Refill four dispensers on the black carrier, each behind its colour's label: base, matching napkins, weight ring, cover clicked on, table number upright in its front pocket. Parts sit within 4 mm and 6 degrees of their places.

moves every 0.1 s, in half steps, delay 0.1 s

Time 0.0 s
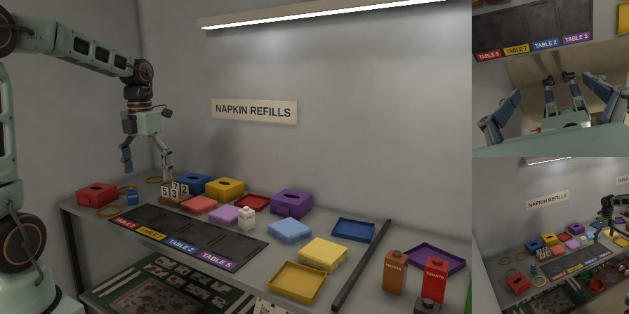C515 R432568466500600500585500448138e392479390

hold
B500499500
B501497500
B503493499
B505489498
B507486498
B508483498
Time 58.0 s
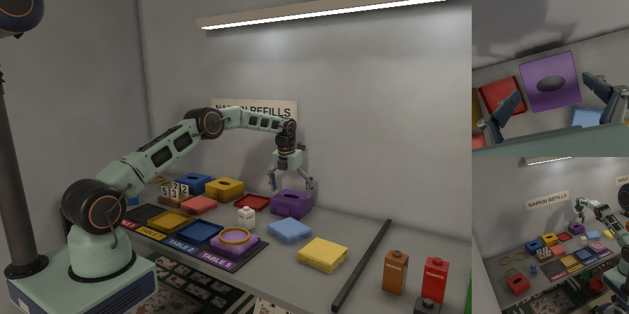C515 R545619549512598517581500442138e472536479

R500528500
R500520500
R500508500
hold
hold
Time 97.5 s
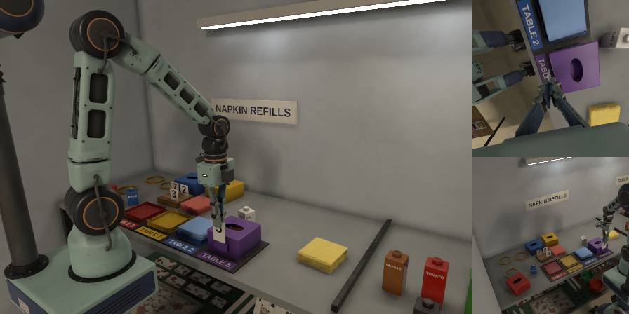C515 R480605469499600500559500581002e426480426

R506502510499502498500
R506502510
R502506506
R501510502
R500512500
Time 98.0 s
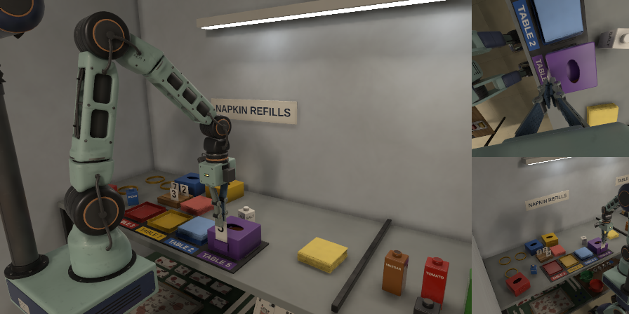C515 R481606471500600500560500580002e428480428

R500510500
R500510500
R500512500
R500512500
R500512500
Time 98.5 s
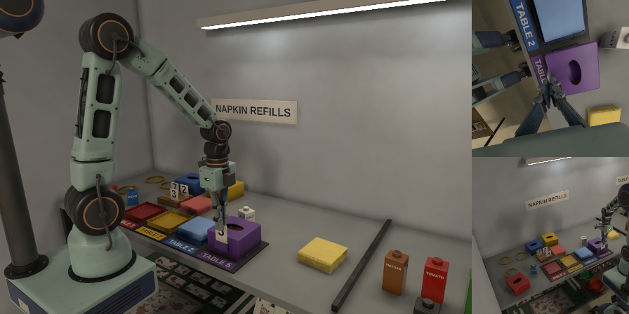C515 R481609471500600500560500580002e430481429

R500510500
R500510500
R500510500
hold
hold
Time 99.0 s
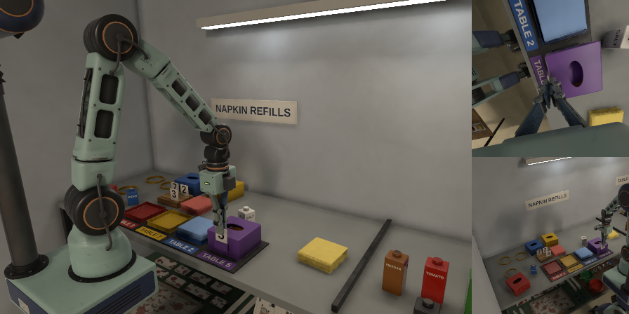C515 R481612471500600500560500580002e431481431

hold
R500500500500500500510
hold
hold
hold
hold
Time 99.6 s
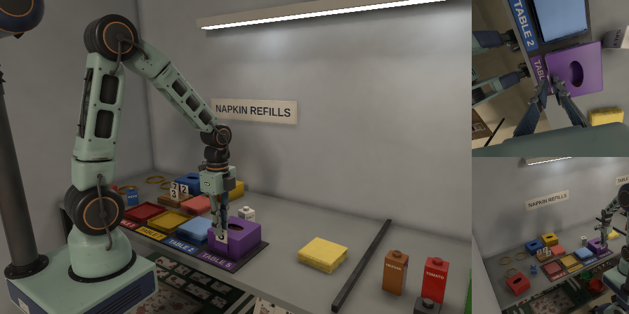C515 R481612471500600500560500580016e431481431

hold
R502486499
R504470499
R517462498
R533464498500502500540
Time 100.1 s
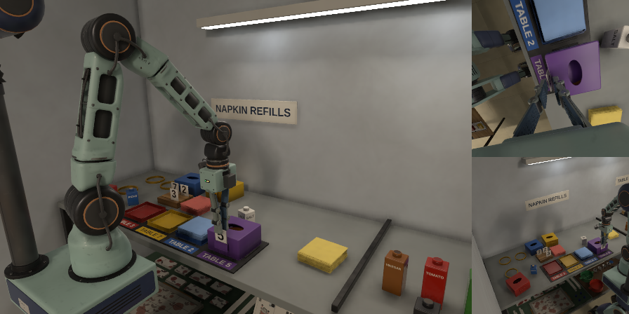C515 R481609471500600500560500580016e430481430

R558482497501502502540
R580504494500502500540
R595518493500504500540
R601522494500504500540
R601524491500504500540
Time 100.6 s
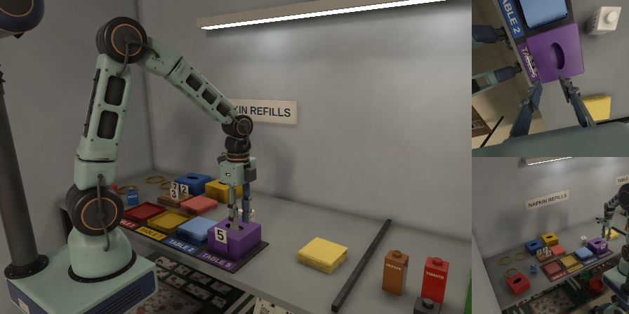C515 R498606470500600500561500579051e438483433

R600524492500504497540
R598524494500502497540
R600524495500502497536
R598524494502504499500
R600524492e567552518
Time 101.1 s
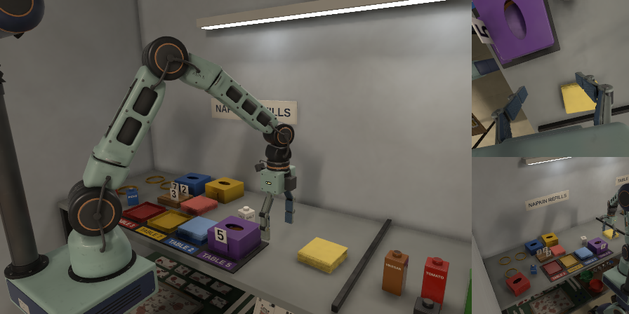C515 R525613468499600500563501577122e459493440

R600526492500504497500e564556518
R597526495
R578530495500502497500
R558534497500502497500
R536532498
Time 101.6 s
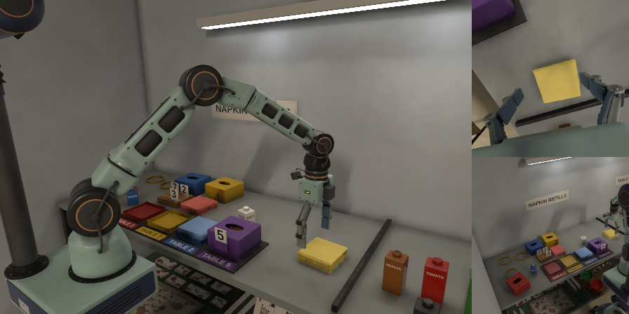C515 R551620466499600500566500575130e477509443

R516524500
R504512499
hold
hold
hold
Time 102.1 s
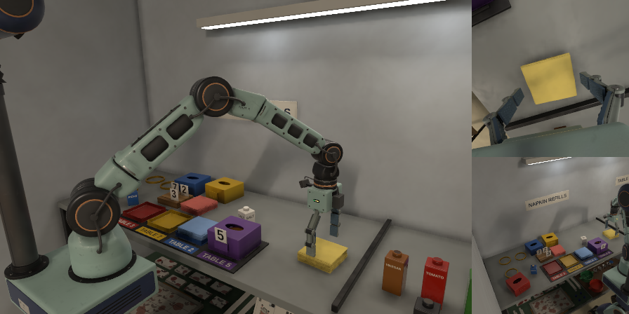C515 R556625466500600500566500575130e481514444

hold
R501512502
R503524500500502503500
R502526499
R500520500500500500500
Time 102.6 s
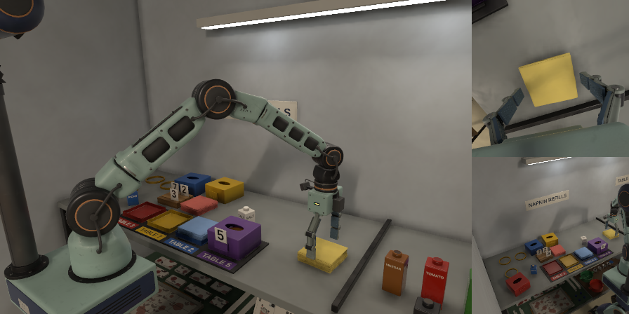C515 R556628466499600500567501574130e482515444

R498510501
hold
hold
R500500500500500500472
hold
hold
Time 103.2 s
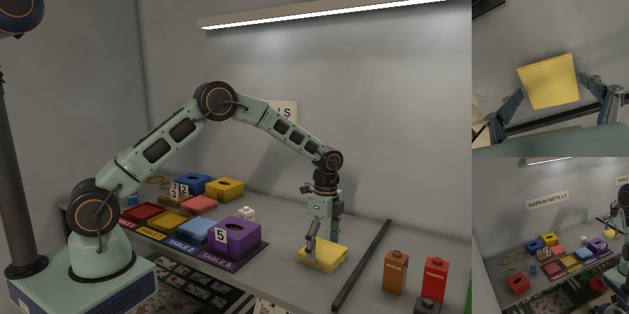C515 R556630466500600500567500575127e483516444

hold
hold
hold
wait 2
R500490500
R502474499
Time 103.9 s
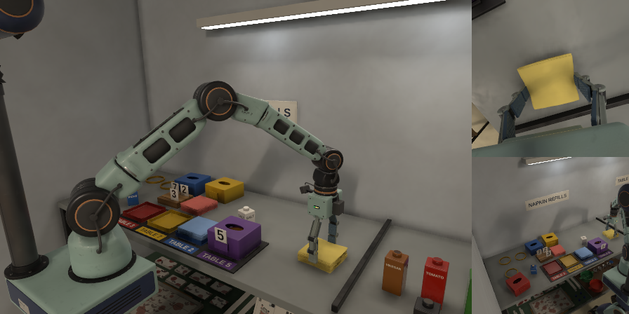C515 R556630466500600500567500575103e483516444

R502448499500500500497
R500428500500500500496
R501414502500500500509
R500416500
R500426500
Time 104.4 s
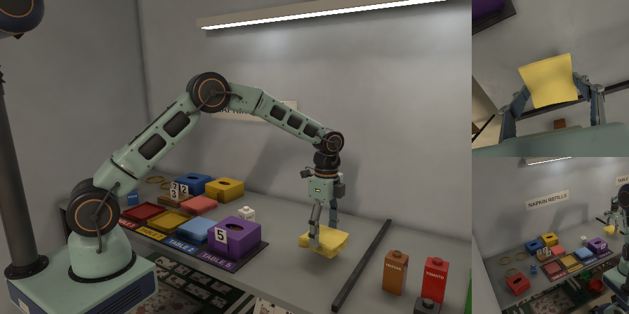C515 R556615466500600500566500575101e479511442

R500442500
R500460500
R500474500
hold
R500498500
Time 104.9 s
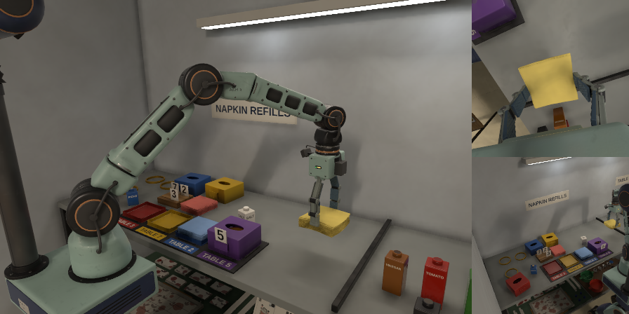C515 R556601466500600500566500575101e475507441

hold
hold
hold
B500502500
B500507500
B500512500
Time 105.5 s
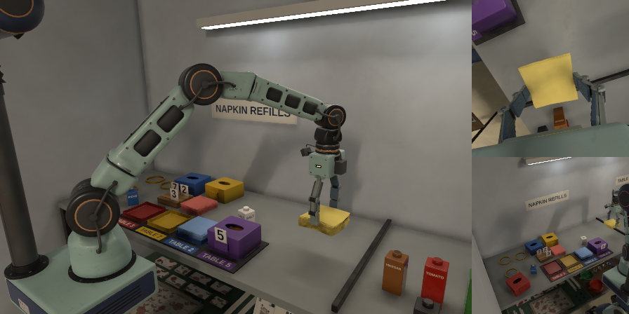C515 R556601466499600500566500575101e475507441

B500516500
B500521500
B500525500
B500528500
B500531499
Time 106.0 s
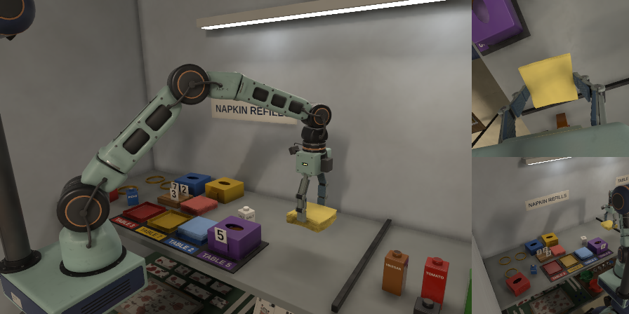C515 R547601473499600500566500575101e468507447

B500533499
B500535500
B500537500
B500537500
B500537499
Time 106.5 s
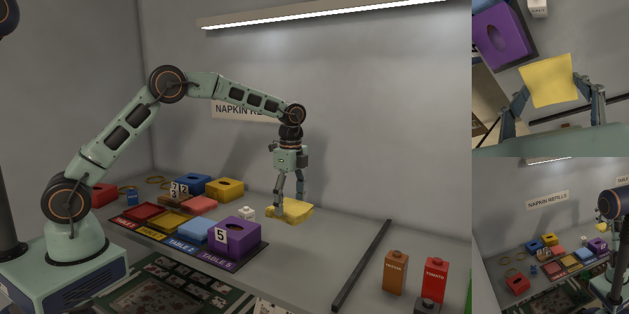C515 R532601484499600500567500575101e453507457

B500537499
B500535500
B500533500
B500531500
B500529500
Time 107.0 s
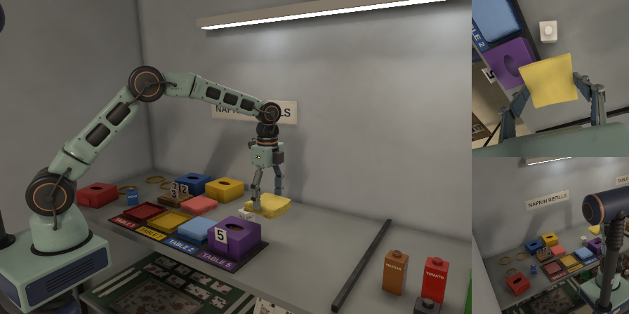C515 R517601495499600500567500575101e437507469

B500525500
B500521500
B500517500
B500513500
B500508499
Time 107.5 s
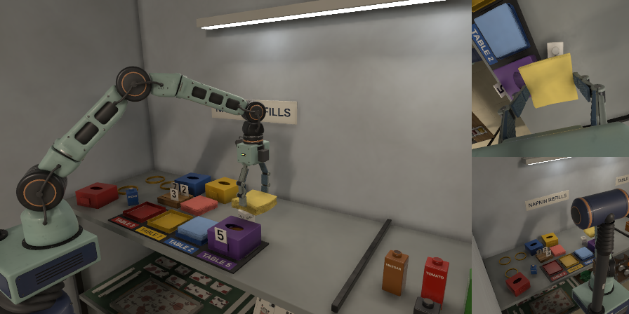C515 R507601502500600500567500575101e427507476

hold
hold
hold
hold
hold
R486502505500508500500
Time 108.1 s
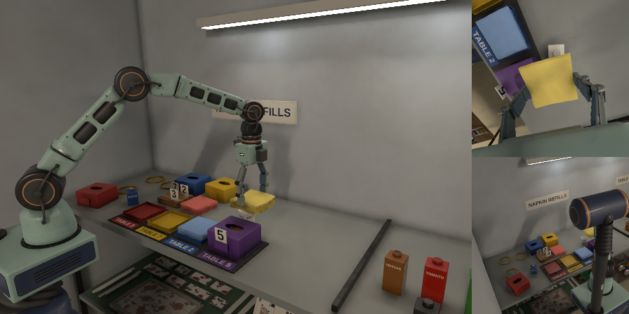C515 R506601502499600500567500574101e425507477

R465504512500518500500
R436504522500534500500
R416506529500548500500
R402508534500554500500
R397512535500556500500
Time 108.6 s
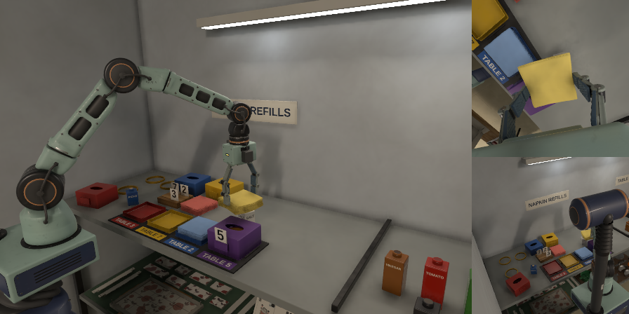C515 R494602506500600500582500557101e417500479

R399516534500556500500
R397520535499556501500
R400522535499554501500
R404524534501554501500
R400524535501556501500
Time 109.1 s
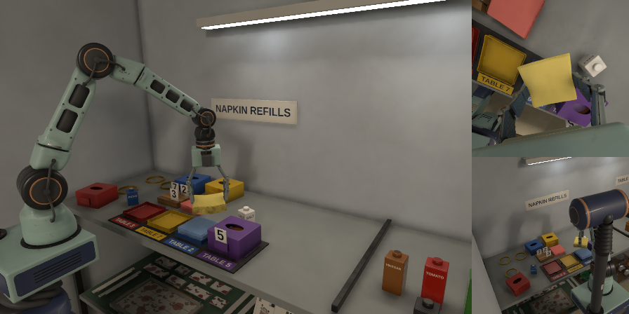C515 R466607516501600500600499508101e399491482

R400524535499556501500
R403524535499554501500
R406526533501552501500
R418528528501546501500
R434534522501538501500
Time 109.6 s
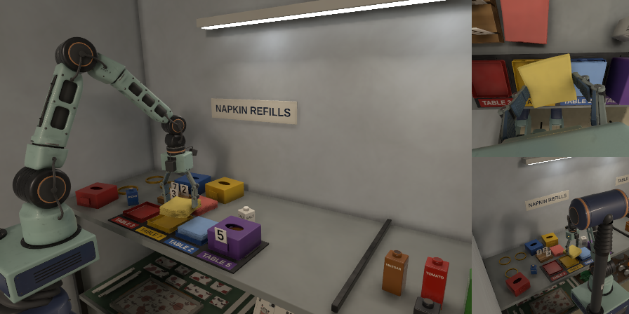C515 R440613525501600500591499458101e386487484

R461530513501522501500
R480522507500510503500
R493512504
R499504501500502500500
hold
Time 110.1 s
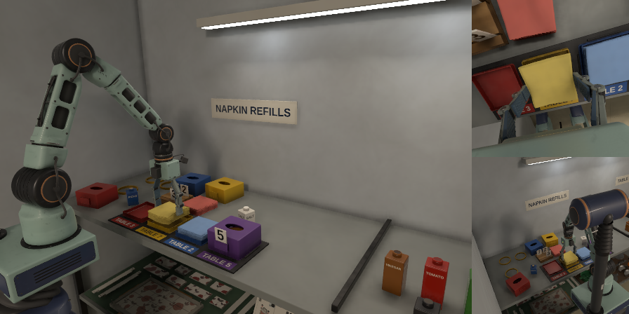C515 R429620528500600500581500441101e384487487

hold
hold
R503508500
R504518502
R504528502
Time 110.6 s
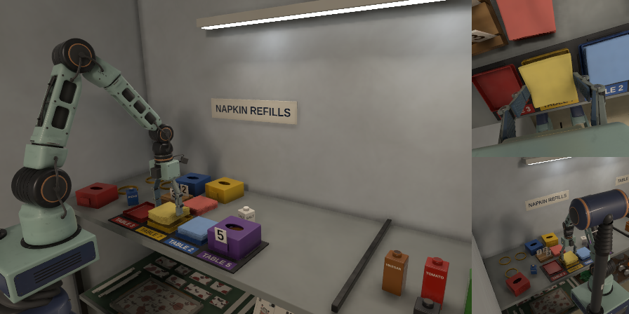C515 R430621528500600500580500441101e384488487

R503530500
R501526499
R500516500
R500508500
hold
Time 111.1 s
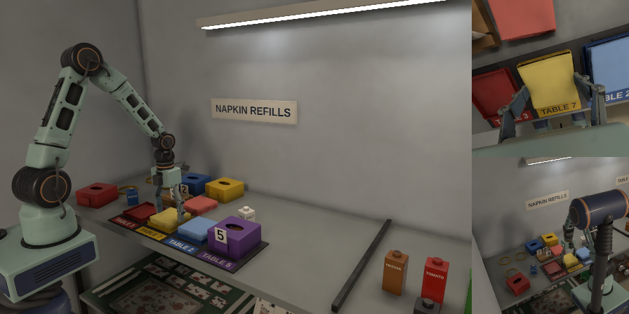C515 R430627529500600500580500441102e388490491

hold
R500502500500500500517
hold
hold
hold
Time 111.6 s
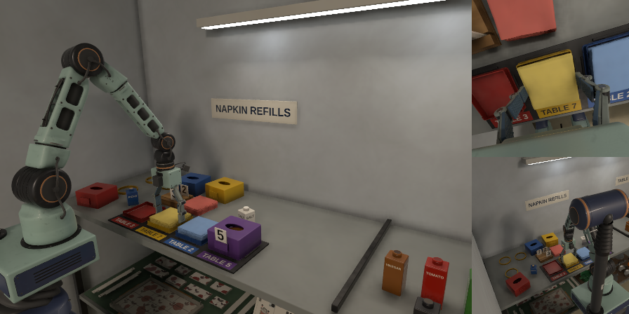C515 R430628528500600500580500441114e388490492

hold
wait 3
R499484501
R495468510
R490460531503500497500
R481464551504500496500
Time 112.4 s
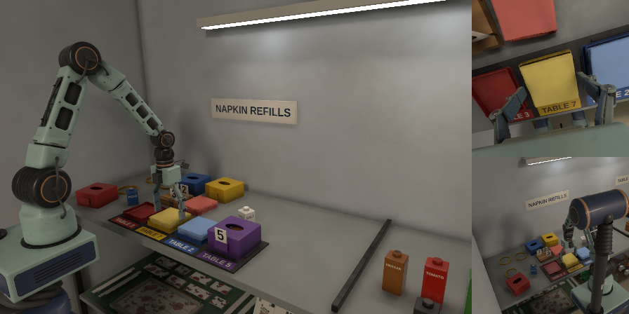C515 R430624529500600500581500441119e386489490

R473472575506500495500
R468480593509500495500
R464486601510500494500
R463486605510500494500e472512535
R463486603510498494500
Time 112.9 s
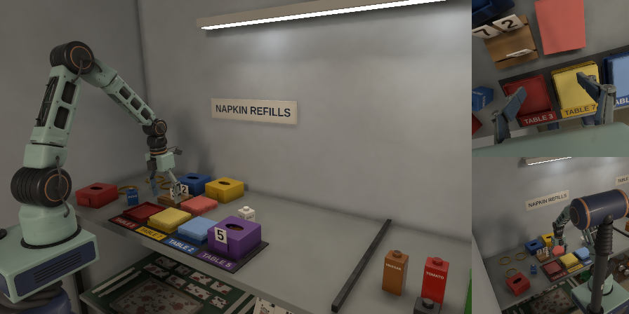C515 R422617550505600507580500441119e380489493

R463484603510498494500
R463484603510500494500
R463488603510500494500
R464492604510500494500
R464494601512500492500
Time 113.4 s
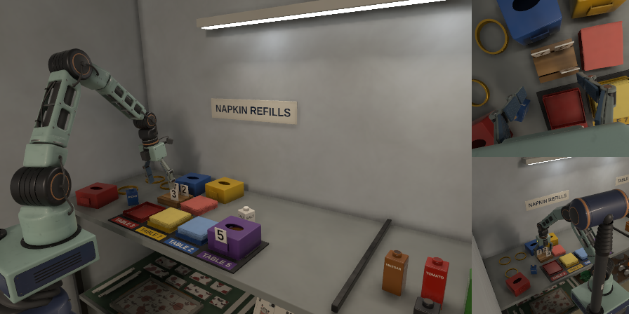C515 R412613578511598515581500441119e373494503

R463498603512500492500
R461502604510500494500
R466508603510500494500
R466512600512498492500
R464516601512498492500
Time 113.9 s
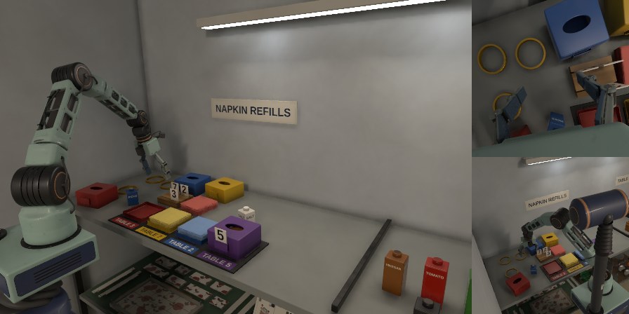C515 R402613606517596523580500441119e366504517

R464518601512500492500
R466520603510500494500
R464518601510500494500
R464520601513500494500
R466520597512498492500
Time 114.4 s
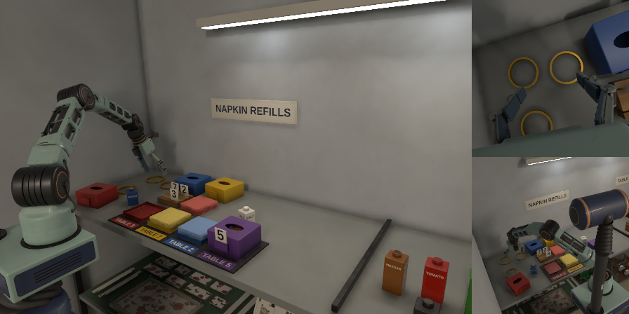C515 R392618634523592531581499441119e360522532

R474526585510498494500
R479532567509500495500
R488530540
R493524519
R501512507
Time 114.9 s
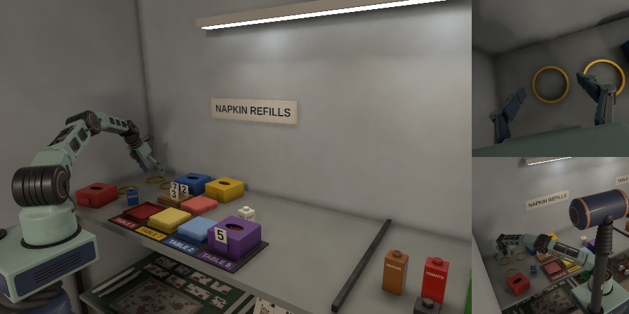C515 R384625653528589537580499441119e358545542

R501504501
hold
hold
hold
R504512502
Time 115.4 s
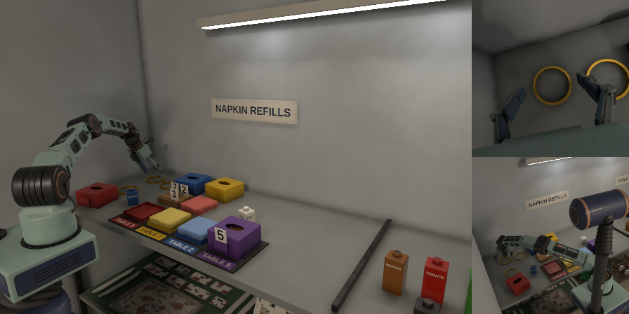C515 R384627654528588538581500441119e358547542

R505524503
R504528502
R501522501
R500512500
hold
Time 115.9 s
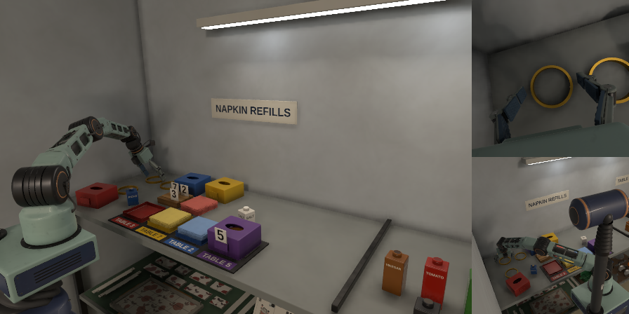C515 R385632654528588538581500441119e359550543

hold
R501500499501500499476
hold
hold
hold
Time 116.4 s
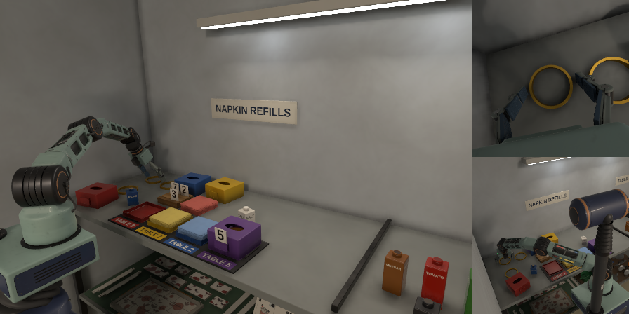C515 R385633654528588538581500441109e358549543

hold
hold
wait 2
R502484496
R505470488
R515456468
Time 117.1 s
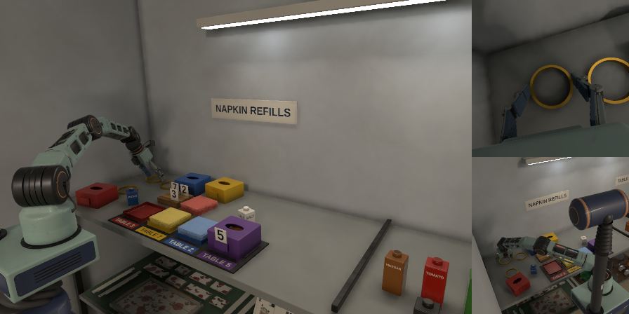C515 R386631654528588538581500441098e358548542

R527458446
R538460426
R545466412499500501500
R545468409
R547470408
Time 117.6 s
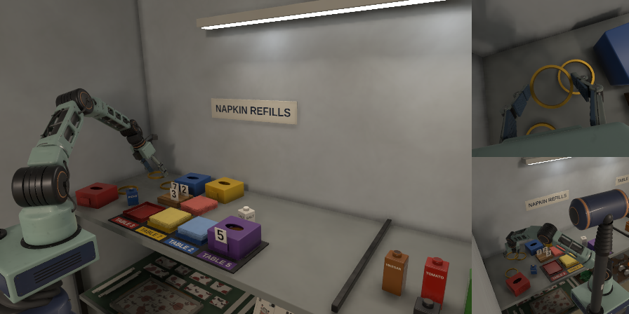C515 R395620636528588539581501441098e358524532

R545472406
R547472405
R545474409
R547476408
R548484407
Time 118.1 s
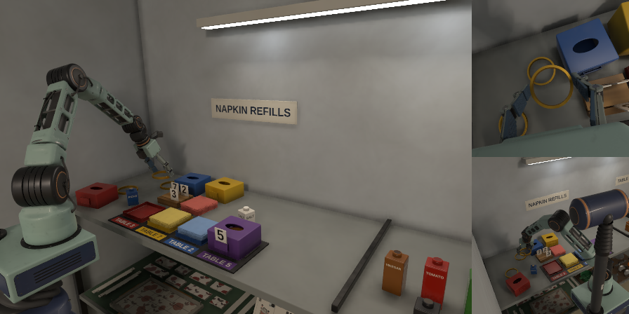C515 R407612611528588539581501441098e362504516

R548490404
R548498404
R548500404
R548500404
R548500407
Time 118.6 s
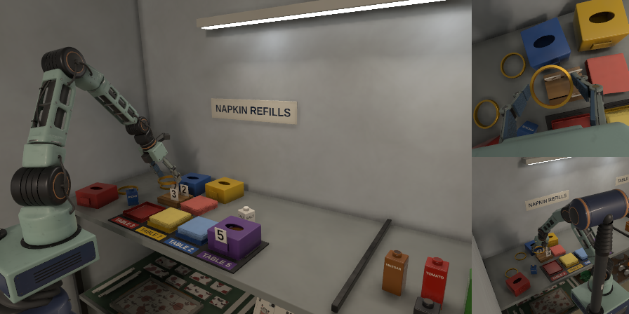C515 R420610585528588539581500441098e370492501

R547500408
R550502402
R550500402
R548502404
R548504407
